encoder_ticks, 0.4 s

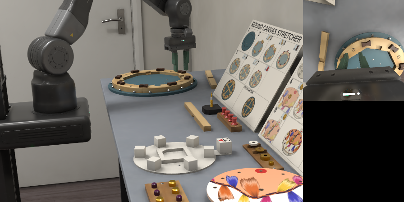R joints -29 40 86 0 54 -76, 531 182 83, 0 0 -100, -97 -26 0, 32. Torso joints 487. Base. Camera 161 -1666 488, 13 95 -27, 99 -15 -5
1723,2502,3029,2047,2658,1178,32,487,0,0,2048

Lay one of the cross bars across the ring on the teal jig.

1707,2614,2812,2046,2768,1345,32,487,0,0,2048
